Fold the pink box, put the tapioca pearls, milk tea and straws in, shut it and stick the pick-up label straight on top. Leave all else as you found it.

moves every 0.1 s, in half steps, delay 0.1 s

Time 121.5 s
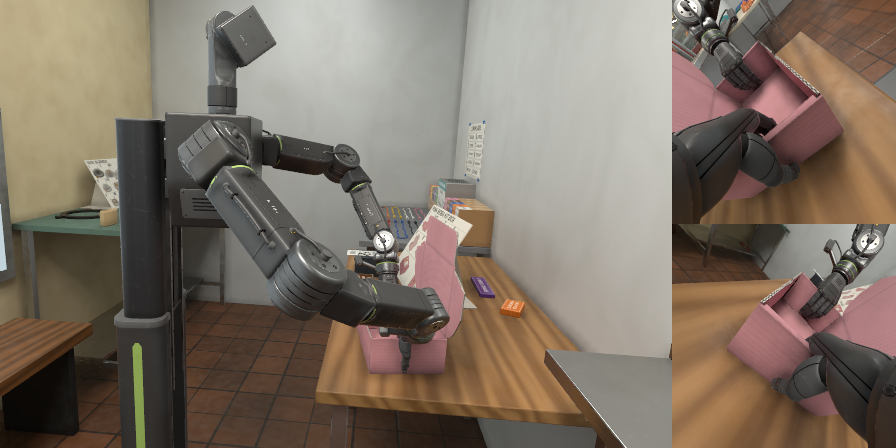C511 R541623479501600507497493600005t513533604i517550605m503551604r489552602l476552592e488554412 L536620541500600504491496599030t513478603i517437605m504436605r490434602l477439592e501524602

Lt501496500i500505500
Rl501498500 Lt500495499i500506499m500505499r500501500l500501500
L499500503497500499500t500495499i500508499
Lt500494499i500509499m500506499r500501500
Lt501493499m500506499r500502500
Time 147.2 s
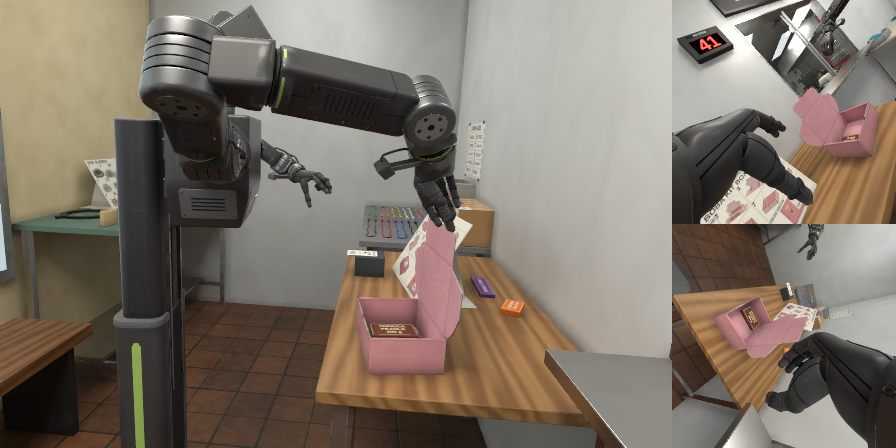C511 R542532424547588503493500600036t512515604i517563605m503563605r490564602l477565592e454485386 L487548607543582462439557554081t513507604i520414605m505414605r492466556l482467550e397485623

hold
hold
L498500501 B499502503
B495512514
B488527530
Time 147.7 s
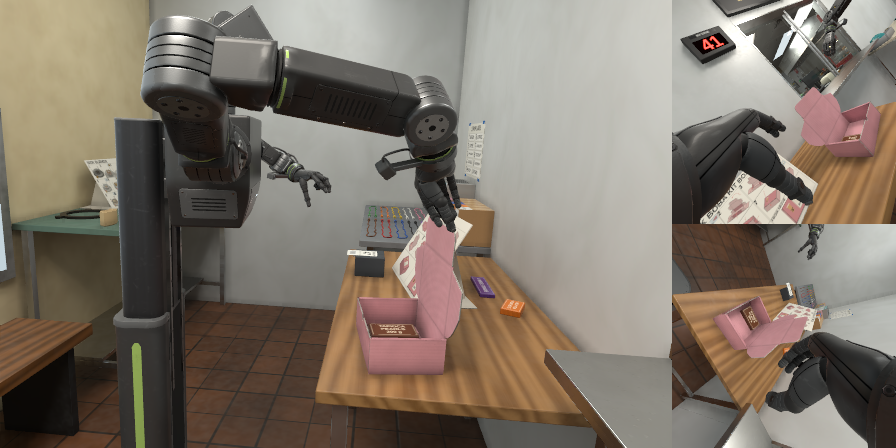C511 R543533426546588504492500600036t512515604i517563605m503563605r490564602l477565592e455485388 L486548608543582463438557553081t513507604i520414605m505414605r492466556l482467550e395485624

B481539544
B477545551
B478545551
B482538542
B489524527
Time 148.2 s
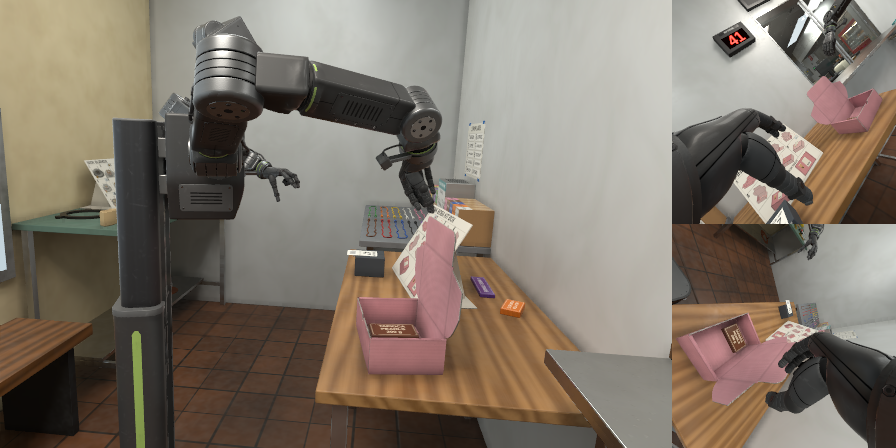C511 R540531471546588511476501597036t512515604i517563605m503563605r490564602l477565592e462485415 L454549641550582470430558542081t513507604i520414605m505414605r492466556l482467550e363485638

B497508512
B506500507
B516499512
B526502522
B535505531
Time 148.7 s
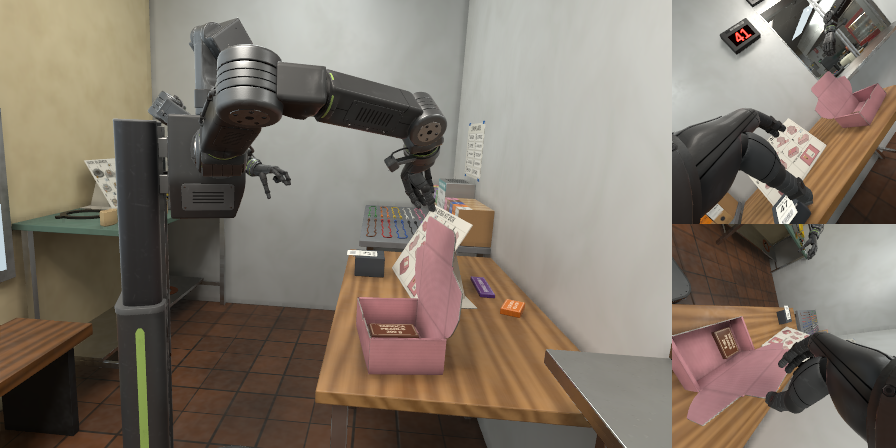C511 R548533478545588514471499596036t512515604i517563605m503563605r490564602l477565592e472485421 L453548643551582474428557539081t513507604i520414605m505414605r492466556l482467550e362485639

B542507539
B549508545
B555508550
B559509554
B563509558
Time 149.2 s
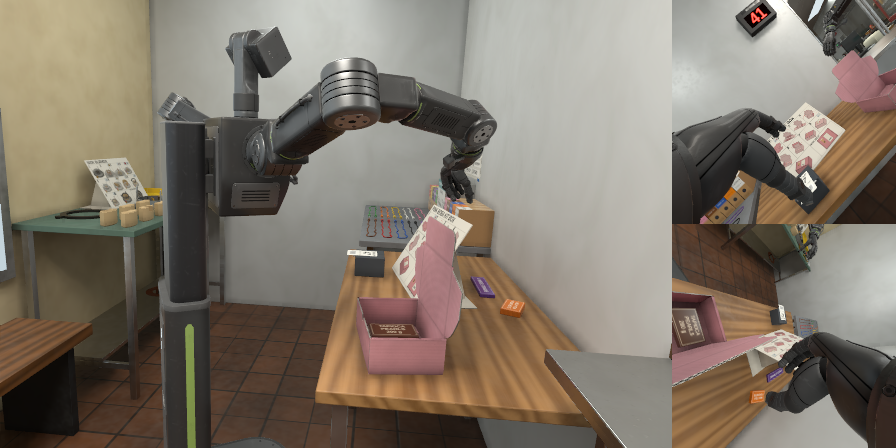C511 R579532515542588521455500589036t512515604i517563605m503563605r490564602l477565592e513485445 L457548662554582482422557526081t513507604i520414605m505414605r492466556l482467550e368485642

B565510560
B566510560
B565511559
B564510558
B560509555
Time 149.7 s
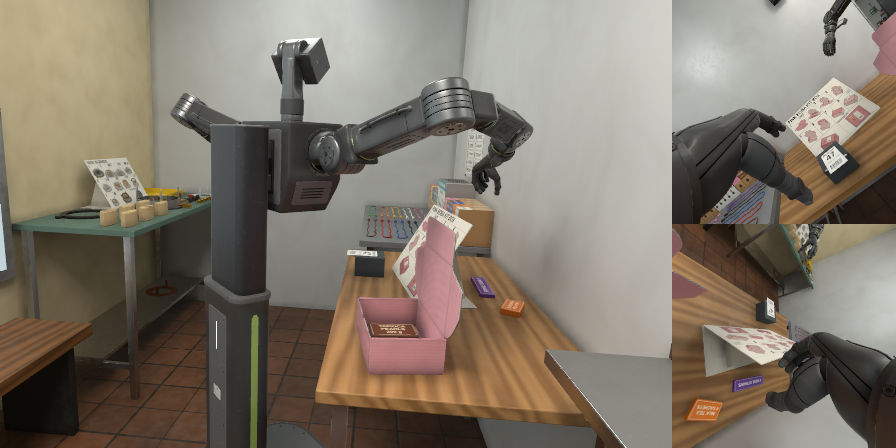C511 R609533568536589529437500578036t512515604i517563605m503563605r490564602l477565592e560485486 L459548686557582494418557508081t513507604i520414605m505414605r492466556l482467550e376485646

B555508551
B549507545
B543506539
B535505532
B526504524
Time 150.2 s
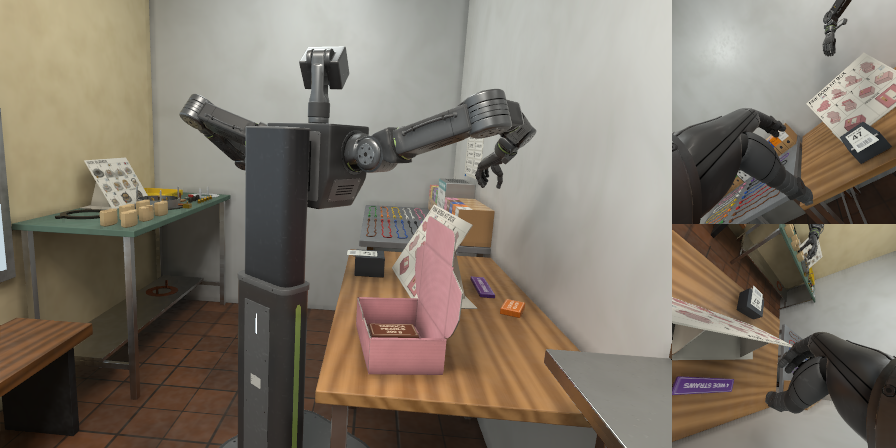C511 R624533610531589535425500567036t512515604i517563605m503563605r490564602l477565592e587485520 L457549703557582503418557495081t513507604i520414605m505414605r492466556l482467550e381485650

B517502515
B507500507
hold
hold
hold
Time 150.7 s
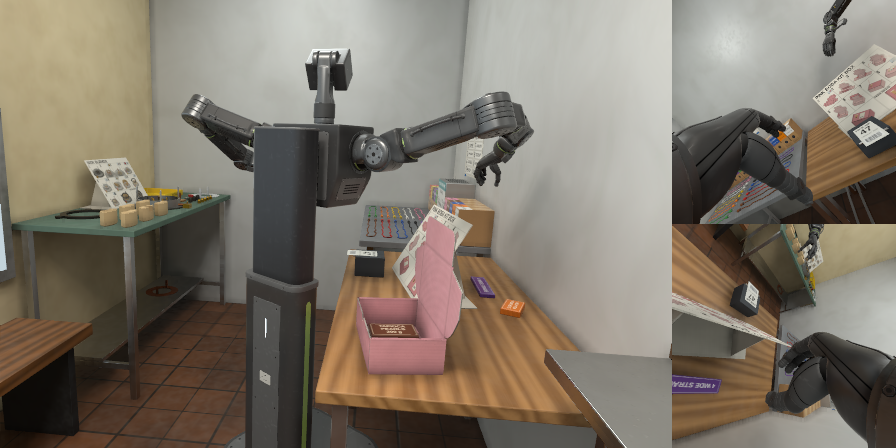C511 R625532617530588536424500565036t512515604i517563605m503563605r490564602l477565592e592485527 L456548705557582505418557493081t513507604i520414605m505414605r492466556l482467550e382485651

hold
hold
hold
hold
hold
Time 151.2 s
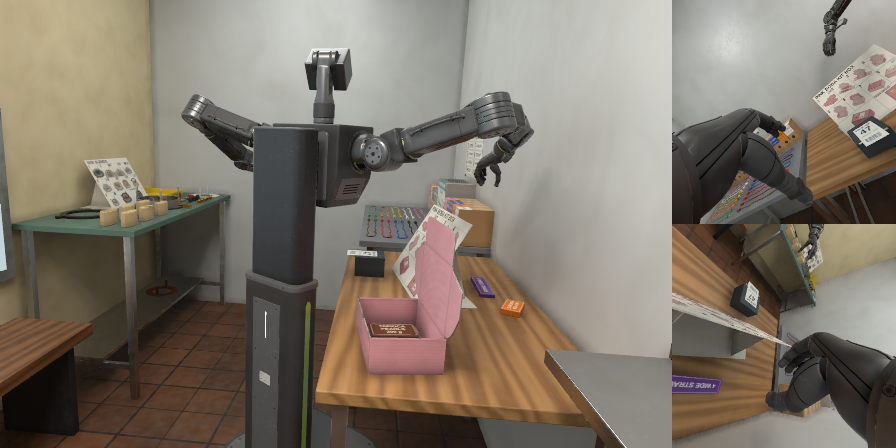C511 R625533617530588536424500565036t512515604i517563605m503563605r490564602l477565592e592485527 L456549705557582505418557493081t513507604i520414605m505414605r492466556l482467550e382485651

R506538477t500495500i500505500m500505500r500505500l500505500
R516576455t500489500i500511500m500511500r500511500l501508500
R522610437t500484500i500515500m500516500r500516500l501511498
R524624428t500485500i500515500m500515500r500514500l500510497
R524628425r500509500l500508497
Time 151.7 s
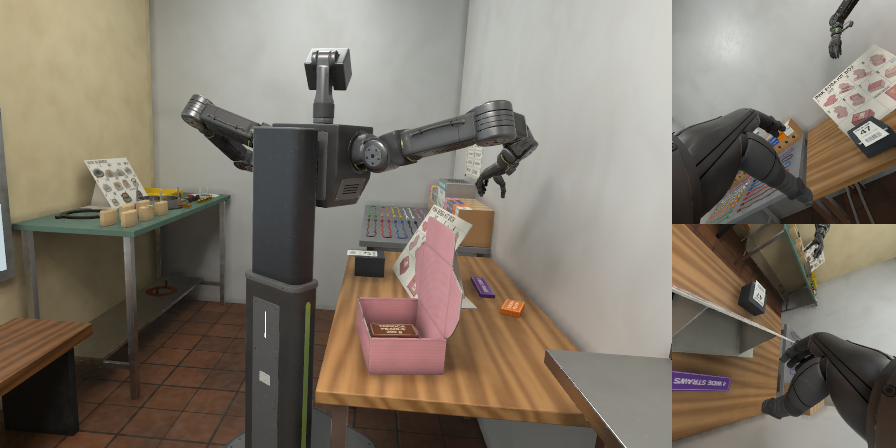C511 R628546610530588536424500565065t512501605i517578606m503579605r490579602l477577591e592492523 L456548705557582505418557493081t513507604i520414605m505414605r492466556l482467550e382485651

R521630425
R523628424
R521628425l500501500
R524628425499502498500
R524630425l499501500
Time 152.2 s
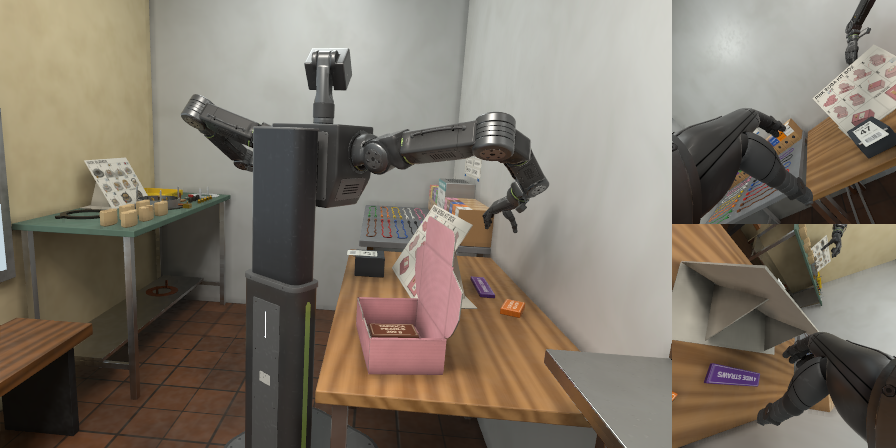C511 R633570596530588536424499565074t512496604i517583606m503583605r490583602l477582589e592499521 L456548705557582505418557493081t513507604i520414605m505414605r492466556l482467550e382485651

R524630425
R526630424
R524628425
R523622427
R516590445l500501500
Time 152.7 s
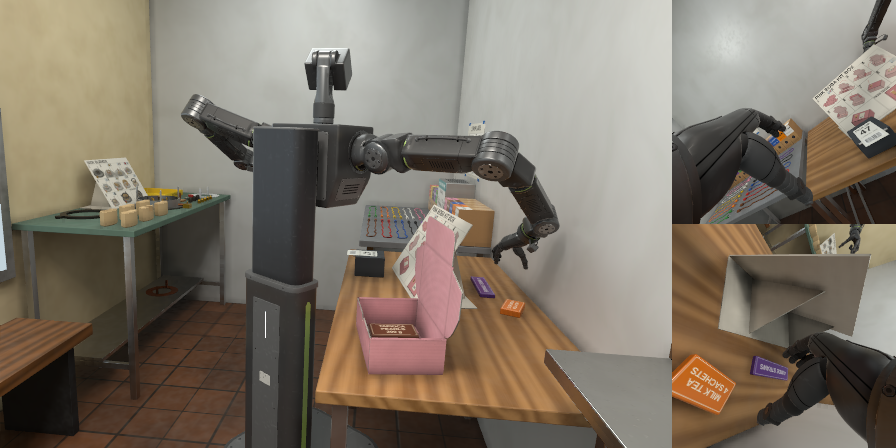C511 R638595582530588536424499565074t512496604i517583606m503583605r490583602l476582589e594512522 L456548705557582505418557493081t513507604i520414605m505414605r492466556l482467550e382485651

R507554468
R503522486
hold
hold
hold
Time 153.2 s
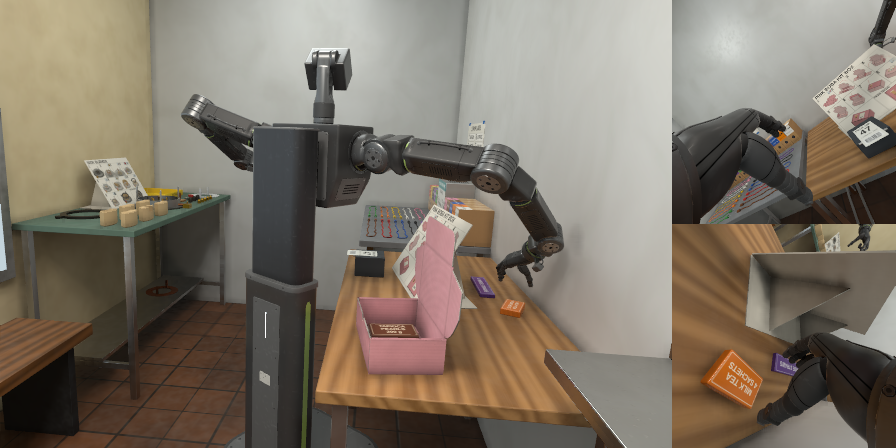C511 R639602578531588536424500565074t512496604i517583606m503583605r490583602l477582589e595516523 L456548705557582505418557493081t513507604i520414605m505414605r492466556l482467550e382485651

hold
Rt500499500i501501500r500499500
Rt500497500i501503499m501502500r500485499l501495502
Rt500495499i502505499m501505500r501460485l503473501
Rt501495499i502505499m502506500r502454464l506453484
Rm501505500r502469459l505459465
Rr501489471l503479463
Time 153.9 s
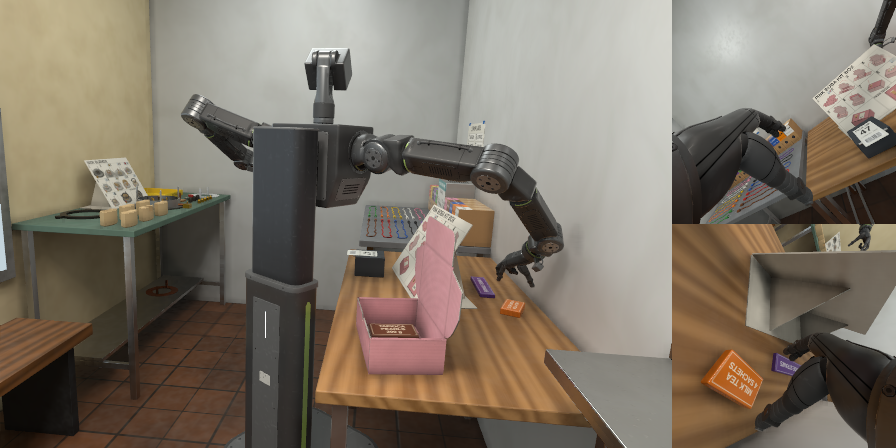C511 R639602578531588536424500565081t513490603i520589604m505589605r491535570l482536575e595516523 L456548705557582505418557493081t513507604i520414605m505414605r492466556l482467550e382485651

Rt500499500
Rl500501490
R498504501t500505501i500498501m500497500r500501496l500501495
R498528501i500495501m500495500r500501497
R498556501t500506501m500495500
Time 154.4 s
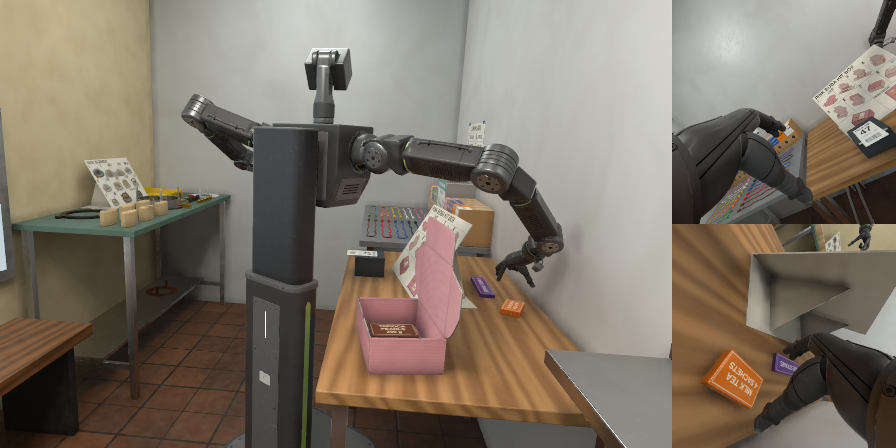C511 R639603578531588536424500565081t513492604i520587605m505587605r492534556l482533550e595517523 L456548705557582505418557493081t513507604i520414605m505414605r492466556l482467550e382485651

R497576499t500501500i500498500m500499500
R497582499t500511503i500495502m500495501r500500498l500500499
R497574499t500499500i500498500m500498500r500500499l500499500
R497562499t500502501i500497501m500497500l501500500
R497552499t500518501i499488500m500489499r500500499l500500499
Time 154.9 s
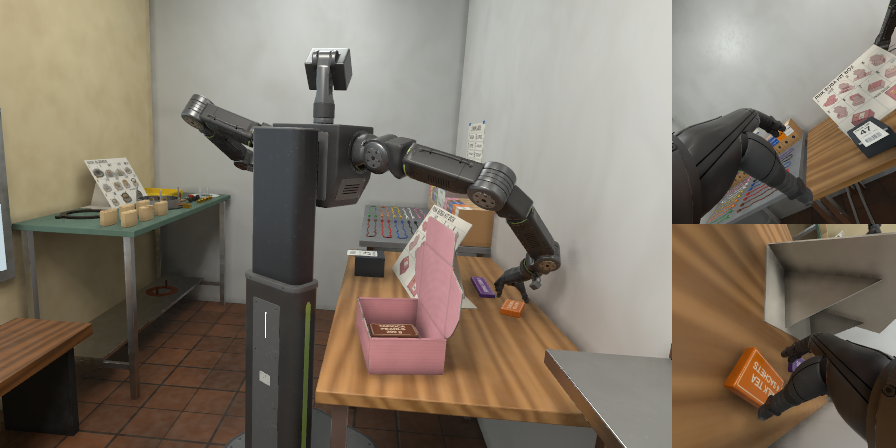C511 R639617578531588536424500565071t513497605i520580607m505582605r492534555l482532550e595529527 L456548705557582505418557493081t513507604i520414605m505414605r492466556l482467550e382485651

R497546499t500499499i500503498m500501500r500500501l500500501
R498534501t500510501i500501500m500495500r500500499l500500499
Rt501489497i501508498m500506500r500500501l500500501
Rt500492498i500503499
Rt500491498i500501499
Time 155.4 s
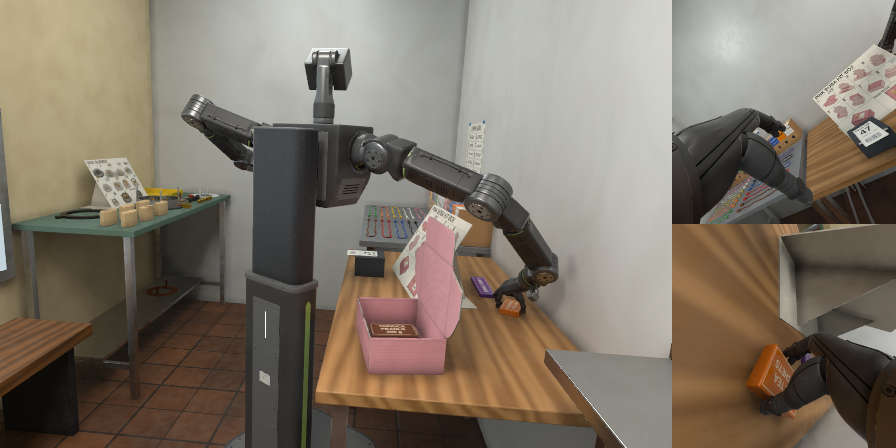C511 R639623578531588536424500565068t513500605i520580607m505581605r492534555l482533550e594534529 L456548705557582505418557493081t513507604i520414605m505414605r492466556l482467550e382485651

Ri500502499
Ri500503498
Rt500503500i501506498m500497500
Rt500506500i501504498m500495500
Ri501503498
R499498498t500505500i500502498m500495500
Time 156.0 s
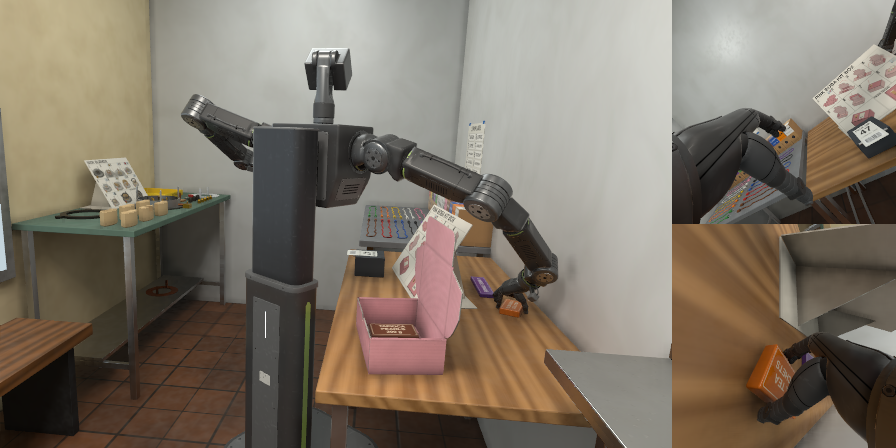C511 R639623578531588536424500565067t513500604i520580607m505579605r492534555l482533550e594535529 L456548705557582505418557493081t513507604i520414605m505414605r492466556l482467550e382485651

Rt500505500i500503498m500495500
Rt500505500i500503498m500495500
Rt500505500i500508498m500495500
Rt500503500i500507498m500499500
Rt500509500i500503499m500496499r500500498l501500499
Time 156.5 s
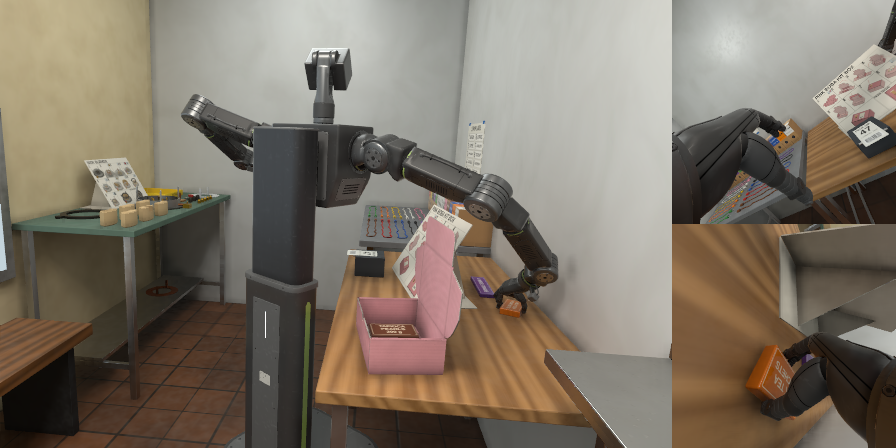C511 R639623578531588536424500565061t513505604i520582606m505574605r492534555l482533550e594534529 L456548705557582505418557493081t513507604i520414605m505414605r492466556l482467550e382485651

Rt500514500i500496501m500494499l501500498
Rm500493499r500500497
Rt500513499i500495501m500490499l501500498
Rt499511499m500489499r500500498l501500498
Rr500500498
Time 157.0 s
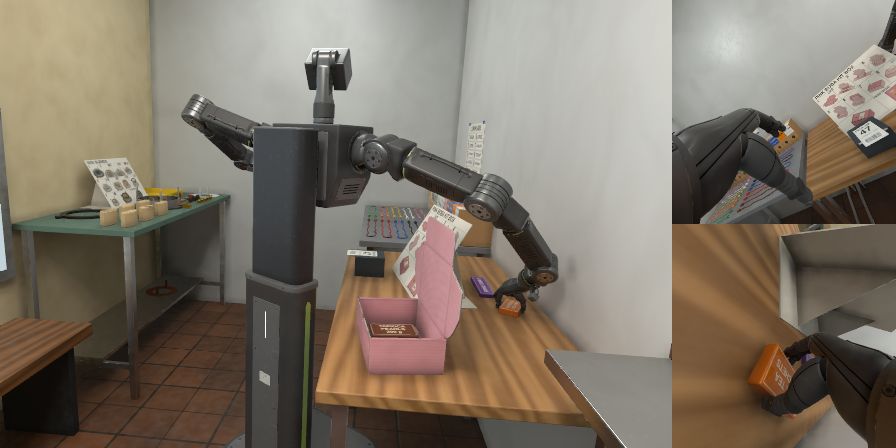C511 R639623578531588536424500565056t513509605i520578607m505576605r492534552l483533547e594534529 L456548705557582505418557493081t513507604i520414605m505414605r492466556l482467550e382485651

Rm500488499r500500498l500500498
Ri500499500r500500498l500500498
hold
Rr500500498l500500498
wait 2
R500488500
R500474500r500501499l500501499
R498444501
R498418504
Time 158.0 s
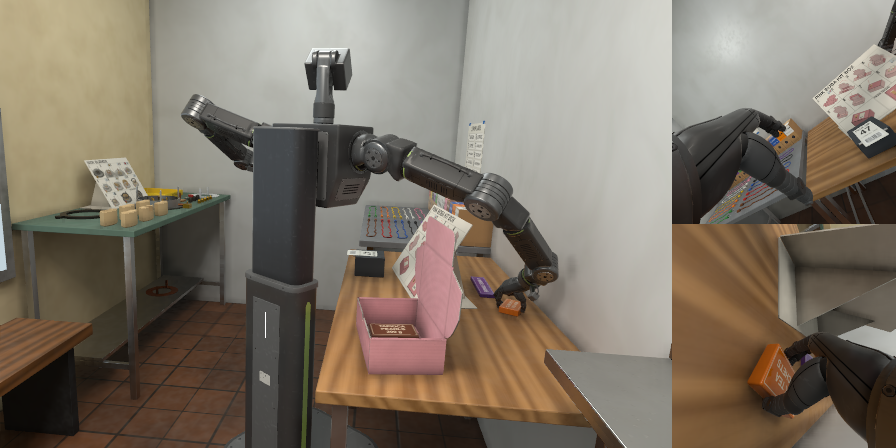C511 R639621578531588536424500565055t513509605i519577607m505575605r492534548l482533543e595532528 L456548705557582505418557493081t513507604i520414605m505414605r492466556l482467550e382485651

R491394518
R484380533r499501499l500501500
R478372549
R474368558501502502500
R473368564
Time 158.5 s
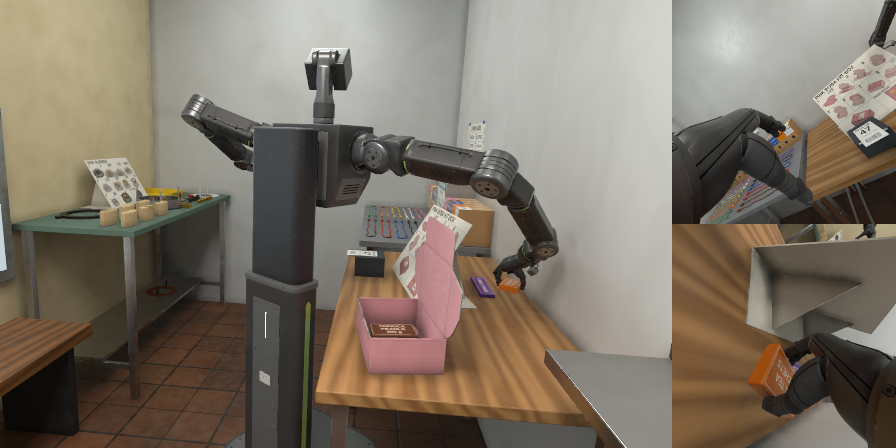C511 R637601583531588535424501565055t513509605i519577607m505575605r491535547l482535543e594514523 L456548705557582505418557493081t513507604i520414605m505414605r492466556l482467550e382485651

R475368566
R473368567
R473368567
R473368567
R473368567
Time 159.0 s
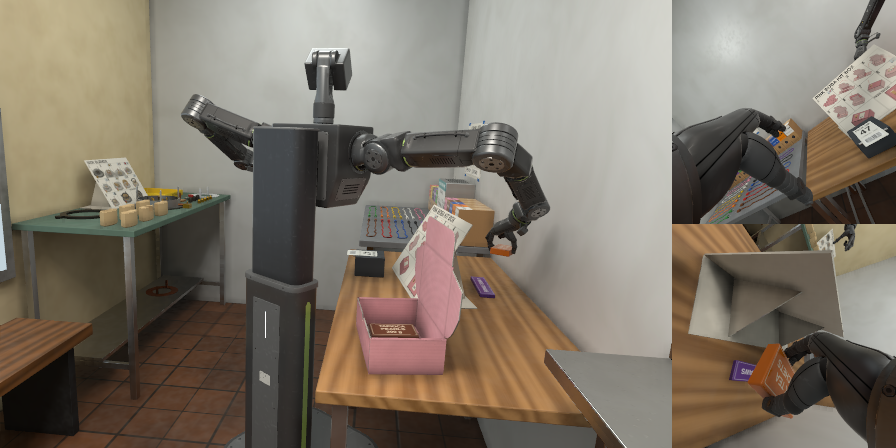C511 R632576596531588535425500566055t513509605i519577607m505575605r491535547l482535543e592500521 L456548705557582505418557493081t513507604i520414605m505414605r492466556l482467550e382485651

R473368567
R475368566
R475368566e500480507
R475368566502502499500e505488511
R473370567e510486518
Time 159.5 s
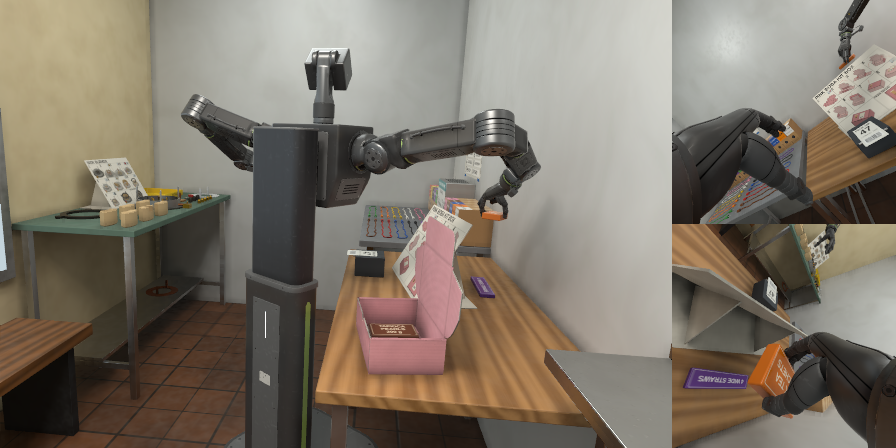C511 R628551609531588535425500566055t513509605i519577607m505575605r491535547l482535543e592494522 L456548705557582505418557493081t513507604i520414605m505414605r492466556l482467550e382485651

R475376563
R480408545
R487444528
hold
hold
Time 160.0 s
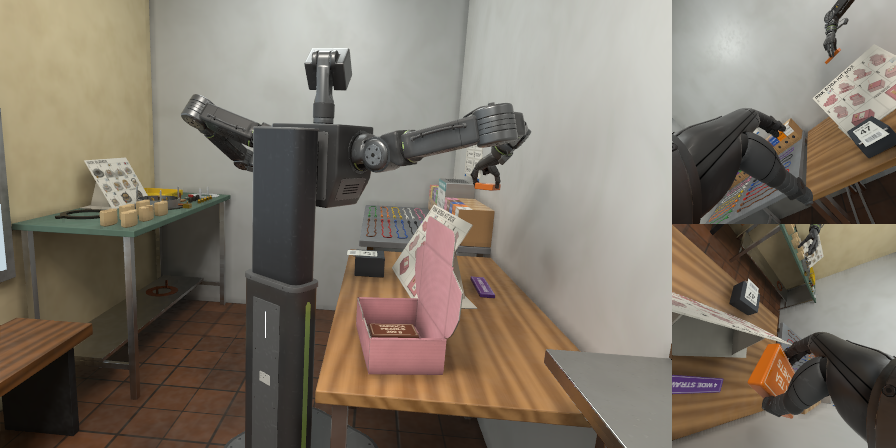C511 R624533618532588535426501567055t513509605i519577607m505575605r491535547l482535543e593490526 L456549705557582505418557493081t513507604i520414605m505414605r492466556l482467550e382485651

R499496498
hold
hold
hold
B499500495
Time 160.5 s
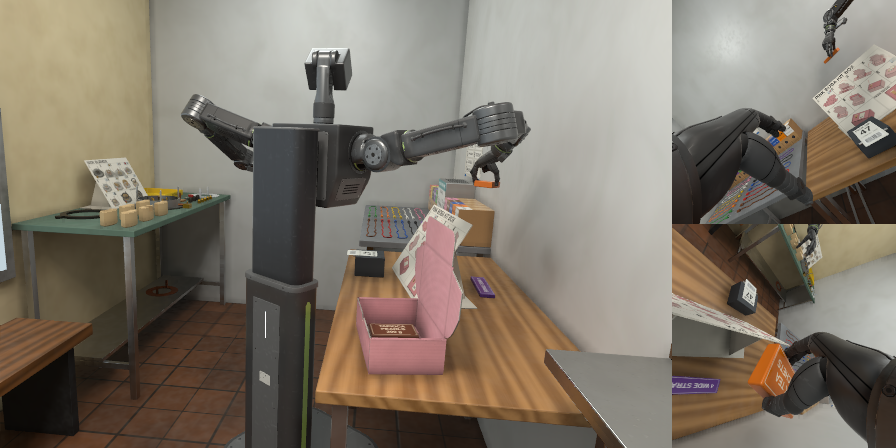C511 R624532618532588535425500567055t513509605i519577607m505575605r491535547l482535543e593490525 L456548705557582505418557493081t513507604i520414605m505414605r492466556l482467550e382485651

B498501486
B496501475
B494501465
B492502456
B491503447
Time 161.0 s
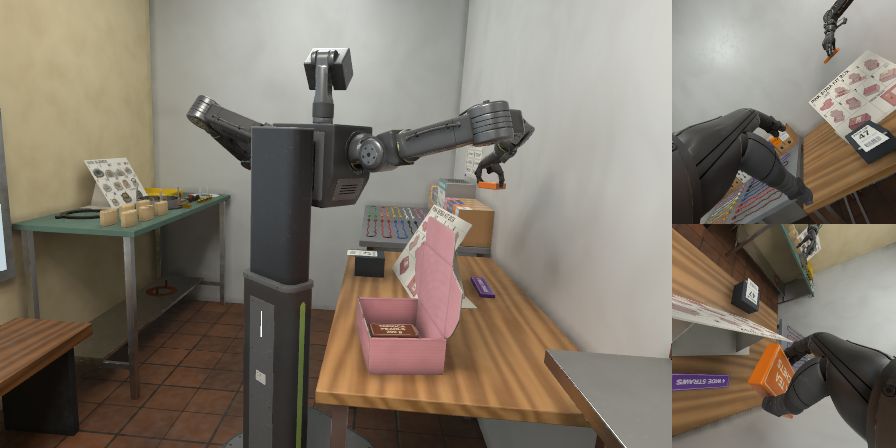C511 R624532603535588532432500574055t513509605i519577607m505575605r491535547l482535543e584490513 L465549706557582499418557501081t513507604i520414605m505414605r492466556l482467550e386485659

Rt498511499m501489499r500501500 B489503439
B488503432
B488503427
B487504422
B486504419
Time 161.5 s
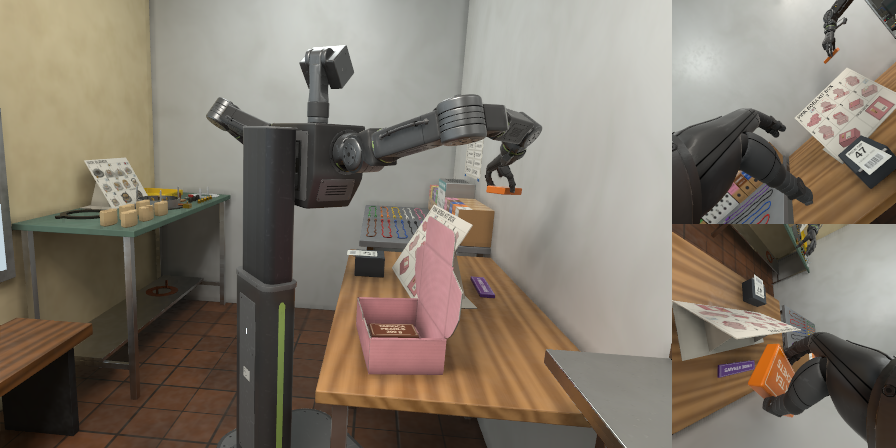C511 R618532564542588522453500588055t512509605i519577607m506576605r491536547l482535543e557490487 L489548703555582485421557521081t513507604i520414605m505414605r492466556l482467550e401485677

B486504417
B486504416
B486504417
B486504419
B487504423
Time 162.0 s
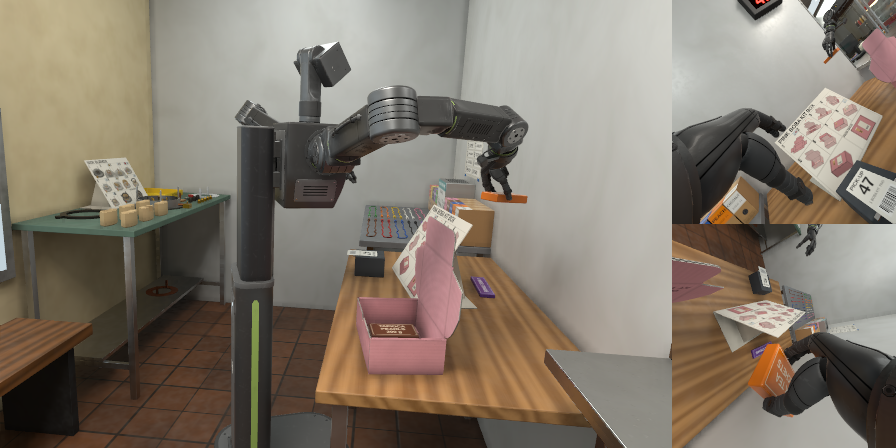C511 R597532521546588509481500598055t512509605i519577607m506576605r491536547l482535543e516490466 L516548692548582469431557544081t513507604i520414605m505414605r492466556l482467550e424485694

Rt500511499m499488499 B488503427
B489503433
R500500500 B490503440
B491503448
B492502457
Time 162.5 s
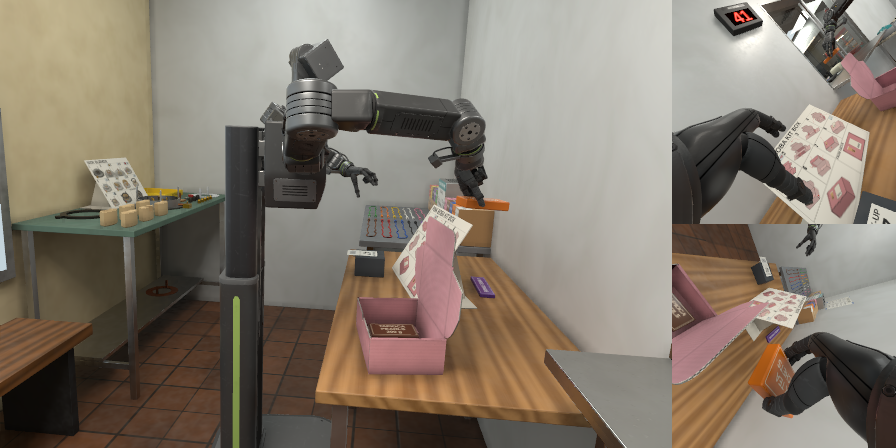C511 R573532493547588498504500600055t513509605i519577607m505575606r491536547l482535543e481491458 L534548678540582459443557559081t513507604i520414605m505414605r492466556l482467550e445485701

B494501466
B496501476
B498500486
hold
hold
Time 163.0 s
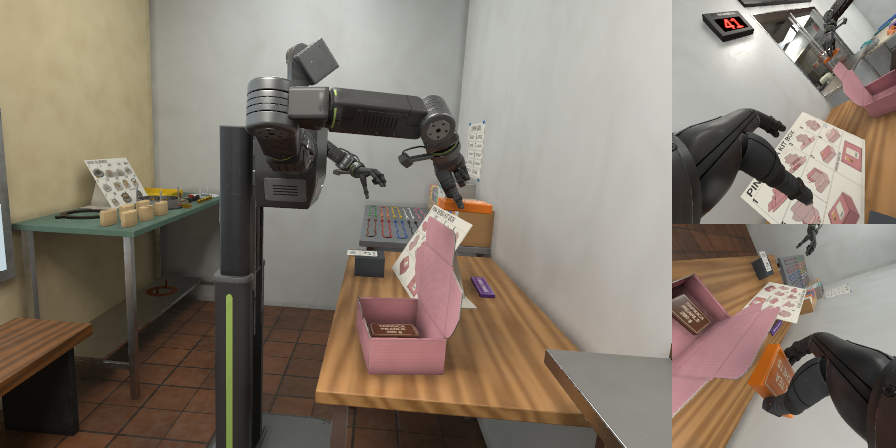C511 R563532485547588494512500599055t513509605i519577607m505575606r491536547l482535543e469491457 L539548672536582456448557563081t513507604i520414605m505414605r492466556l482467550e452485702

hold
hold
hold
R462512504e465490505
R424526506e429476512
R394542507e402460523
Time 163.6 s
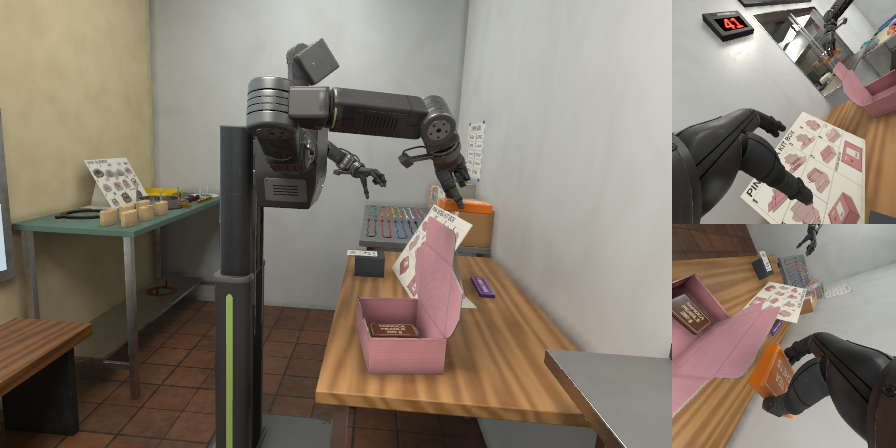C511 R562533485547588494512500599055t513509605i519577607m505575606r491536547l482535543e466489458 L539549672536582456448557563081t513507604i520414605m505414605r492466556l482467550e452485702

R380554509e397458529
R390574512
R410592517
R441614521
R465630524
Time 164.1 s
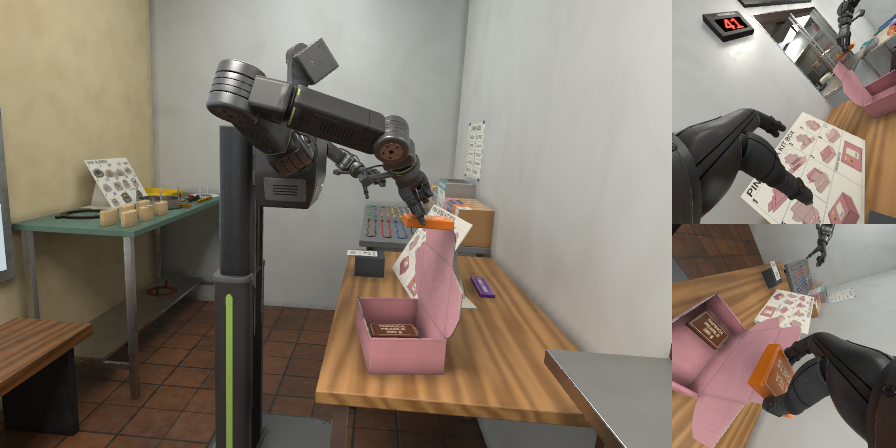C511 R542546487548588494512500599055t513509605i519577607m505575606r491536547l482535543e451484462 L538548673537582456448557563081t513507604i520414605m505414605r492466556l482467550e452485702

R484642526
R491646526
R492648527
R494650526
R495650528
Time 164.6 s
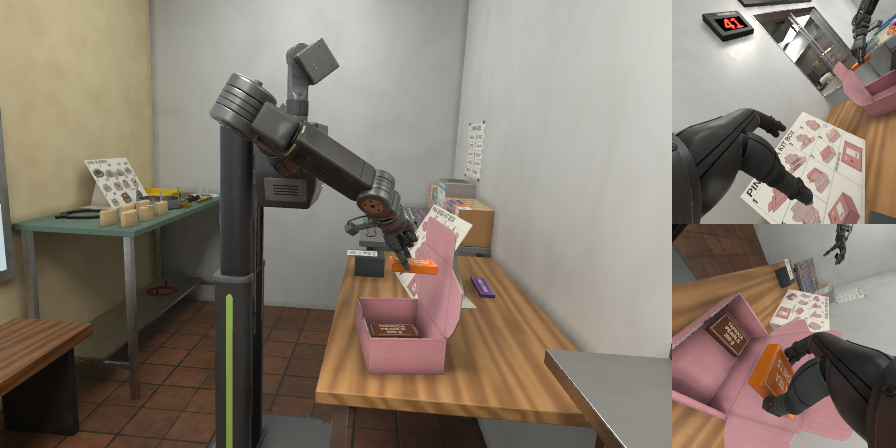C511 R540573492547588494512500599055t513509605i519577607m505575606r491536547l482535543e459495457 L539548672536582456448557563081t513507604i520414605m505414605r492466556l482467550e452485702

R495648528
R496618522
R496574515
hold
hold
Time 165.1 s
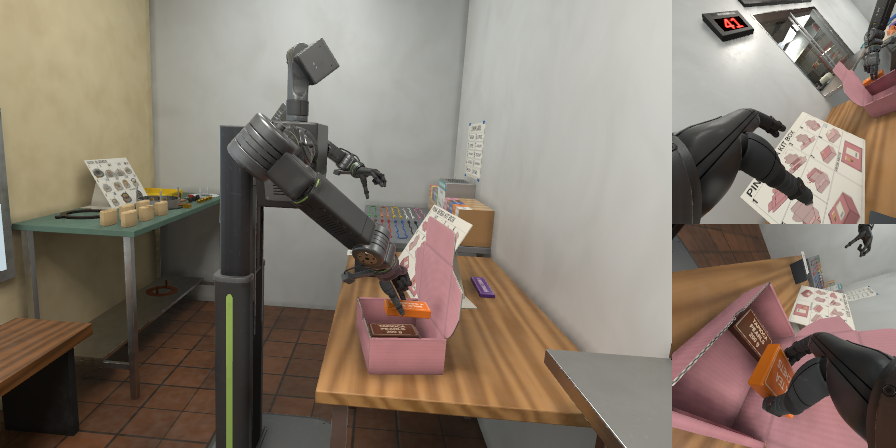C511 R539596496547588494512500599055t513509605i519577607m505575606r491536547l482535543e466509454 L539548672536582456448557563081t513507604i520414605m505414605r492466556l482467550e452485702

hold
hold
R496528498500498500500
R497558495500496500500
R497588495
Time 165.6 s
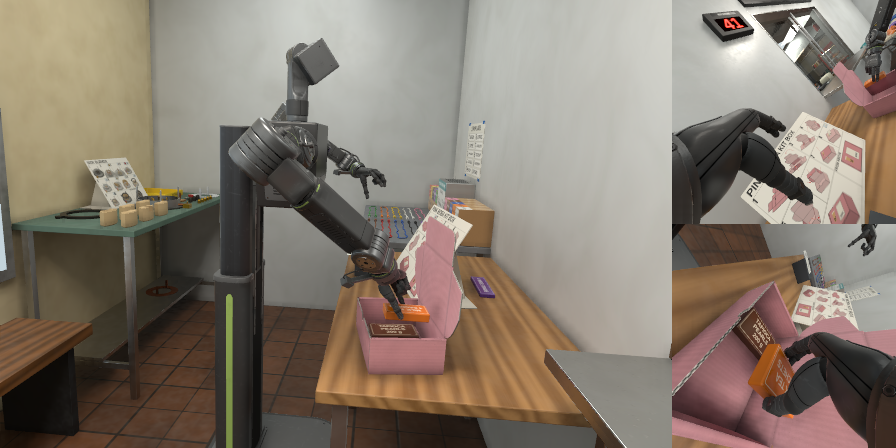C511 R539598496547588494512500599055t513509605i519577607m505575606r491536547l482535543e467512454 L539548672536582456448557563081t513507604i520414605m505414605r492466556l482467550e452485702

R498600497500496500500
R497602499
R497594499
R497574502t501511499
R497554499
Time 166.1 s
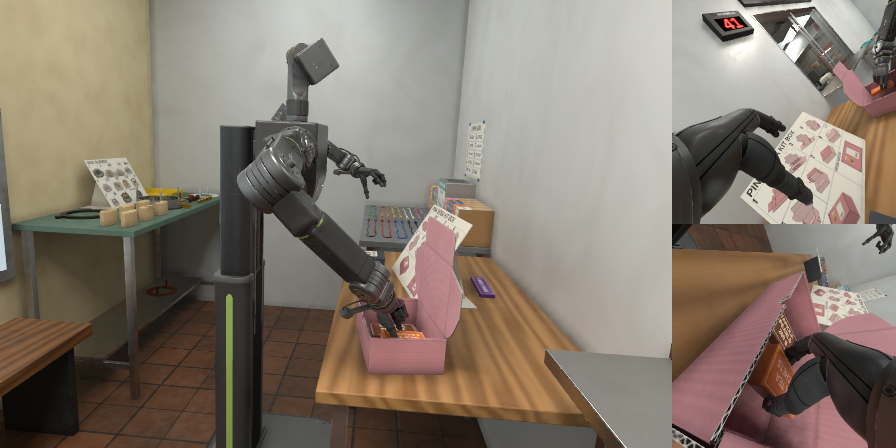C511 R539617496547588496510500600055t513509605i519577607m505575606r491536547l482535543e470526456 L539548672536582456448557563081t513507604i520414605m505414605r492466556l482467550e452485702

R497532499
hold
R498506501
hold
Rt498511499
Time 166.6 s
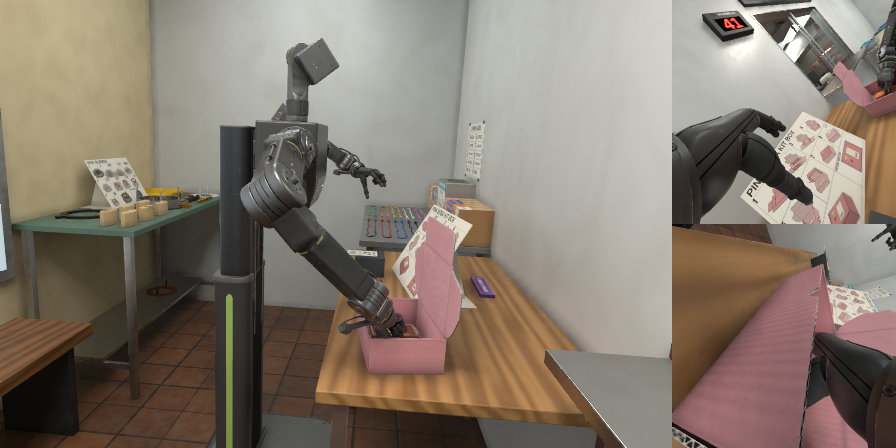C511 R539622496547588495510500600055t514509605i519577607m505575606r491536547l482535543e471529456 L539548672536582456448557563081t513507604i520414605m505414605r492466556l482467550e452485702

hold
Rt499508499m500491499
Rt500503500m500497500
Rt501500500m500501500
Rt501499500i500502500
Rt500498500i500503500m500502500
Rt500498500i500503500m500502500
Rt500498500i500501500
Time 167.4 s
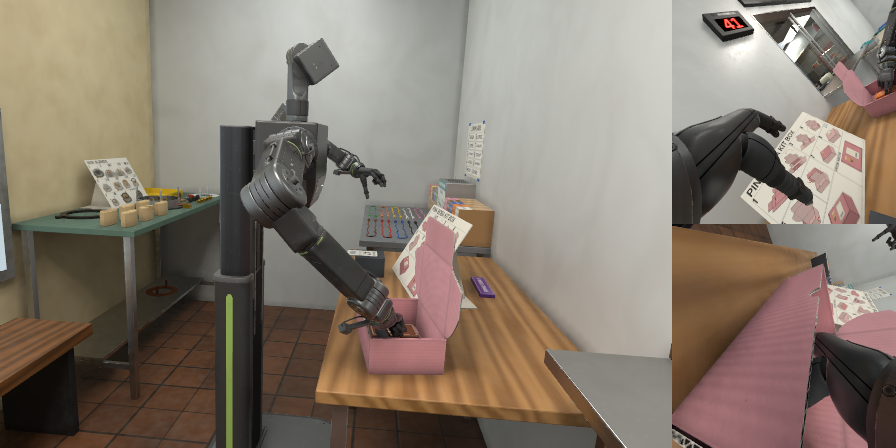C511 R539622496547588495510500600062t514506605i520581607m505579606r491536547l482535543e471529456 L539548672536582456448557563081t513507604i520414605m505414605r492466556l482467550e452485702

Rt500497500i500499500r500499501l500500501
Rt499494500i500500499r500499504l500499503
Ri500501499r500499503
Rt499496500r500498503l501499504
Ri500500499r500499504l500500503
Ri500498499
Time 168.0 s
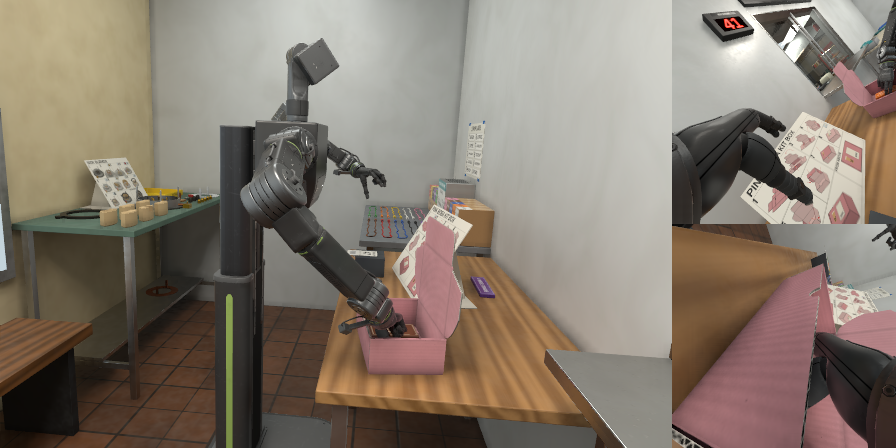C511 R539622496547588495510500600068t513499605i520580606m505579606r491534552l482533547e471529456 L539548672536582456448557563081t513507604i520414605m505414605r492466556l482467550e452485702

Rt499500500r500501503
Rr500500502l501500501
R500496500 L500498500498498501500
R500478500 L508490497496492508500
R500454500l500499501 L518480495493484514500
R500418500 L529480493490476524500
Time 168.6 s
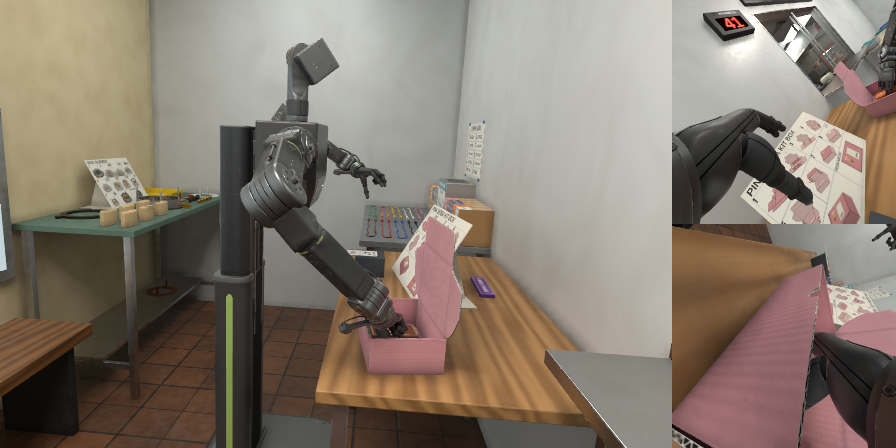C511 R539621496547588495510500600067t513499605i520579605m505579606r491534555l482534549e471527456 L539548672536582456445557561081t513507604i520414605m505414605r492466556l482467550e452484702

R499388498 L537484490487468528500
R496370498503502501500 L539492490485464532500
R492368496508506502500 L541494489485464532500
R484378491518514505500 L542496491485464532500
R477390484528520505500 L542496491485464532500
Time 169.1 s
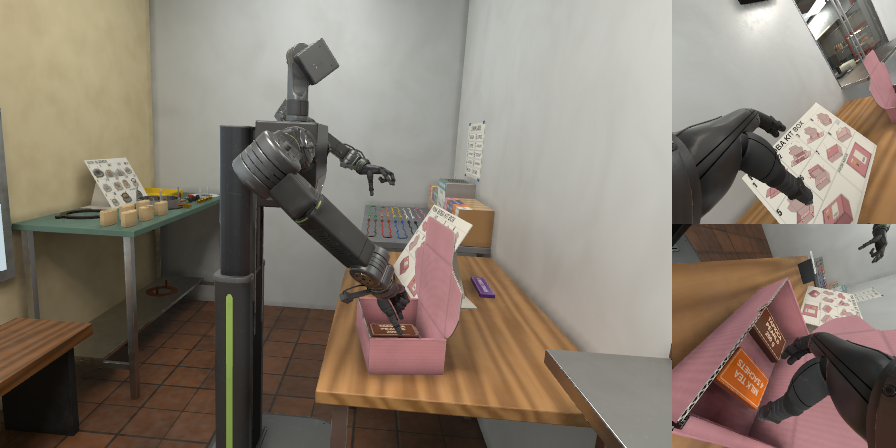C511 R538600495547588496511498599067t513499605i520579605m505579606r491534555l482533550e466509454 L546546670529585455424549544081t513507604i520414605m505414605r492466556l482467550e457480702

R471400479535526505500e441426513 L541498489485464532500
R469406475539530505500 L541498489484462530500
R466410475541532506500 L541498489484462530500
R466412475541532506500 L541496489485462532500
R466412475541532506500 L541496489484464533500
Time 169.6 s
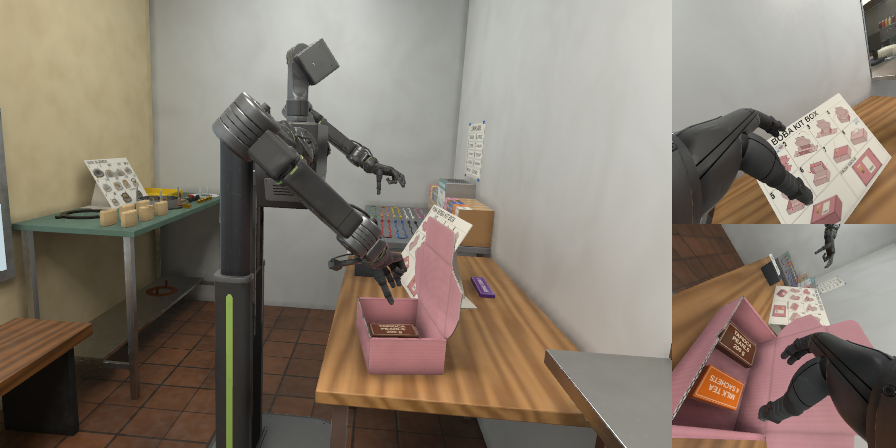C511 R532581492543590508529478593067t513499605i520579605m505579606r491534555l482533550e454496458 L554545668522585453408534519081t513507604i520414605m505414605r492466556l482467550e464475702

R468412474542532505500 L542496491484464533500
R466412472542532505500 L542498491485464532500
R466412472543532507500 L542498491485464532500
R465412473542532508500 L542498491485464532500
R466412475542532508500 L539498490486464529500
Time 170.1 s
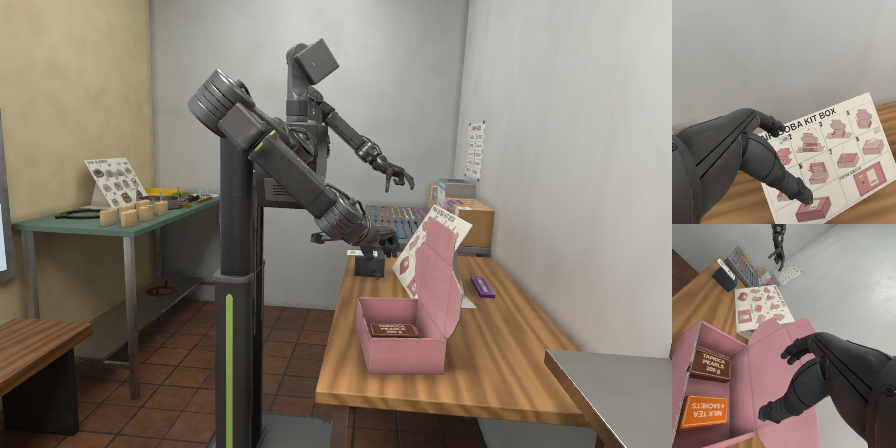C511 R526565487542588523548457576067t513499605i520579605m505579606r491534555l482533550e443486464 L562545666514584448401513493081t513507604i520414605m505414605r492466556l482467550e476466698

R466412475541532506500e443462544 L530498491489474522500
R467416476539530505500
R473438482529522504500
hold
R492484496
